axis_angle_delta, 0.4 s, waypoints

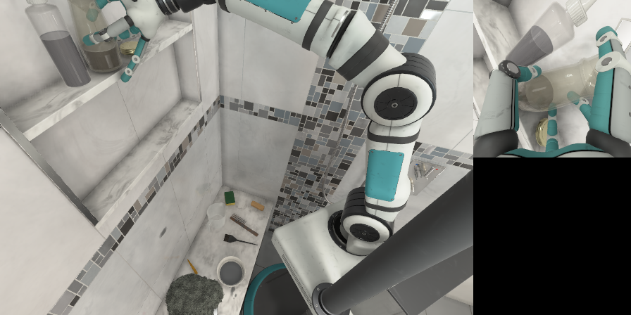R 525 511 1214, 27 89 -37, 96 -30 0, 66, tips 0 -42 146, 98 -32 140, 20 32 145, -25 36 146, -95 -31 143. Camera -66 466 1400, 61 -30 -74, -41 -91 3

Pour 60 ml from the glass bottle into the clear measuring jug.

position: -3.4 -5.4 1.4; rotation: 0.87 -0.49 -0.03 0.3; gripper: 5.2; thumb: 0.0 2.6 -1.1; index: -0.8 0.2 0.4; middle: -0.9 -1.6 -0.6; ring: 1.4 -2.4 -0.9; little: 0.4 0.2 0.2
